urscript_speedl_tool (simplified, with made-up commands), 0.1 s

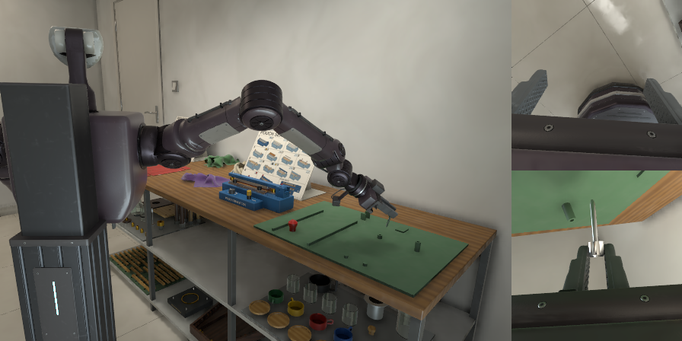R 418 353 972, 82 57 7, 14 -31 94, 16. L -664 589 1373, 0 100 0, 100 0 6, 110. Base. Camera 1237, 0 23 97, 100 -2 0

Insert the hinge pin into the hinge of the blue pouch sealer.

right: speedl(in_tool([0.111, 0.018, -0.104, 0.00, 0.20, 0.71]), a=5)
right: rq_move(255)
left: speedl(in_tool([0.000, 0.000, 0.000, 0.00, 0.00, 0.00]), a=5)
left: rq_move(0)
set_base([0.000, 0.000, 0.00])
